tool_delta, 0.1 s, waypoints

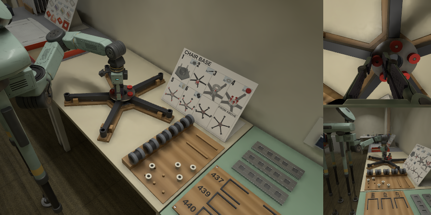R -172 747 943, 0 100 0, -8 0 100, 26. Base. Camera 828, 4 66 75, 100 -6 0

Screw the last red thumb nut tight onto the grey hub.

R501500500500500547491 B500500500
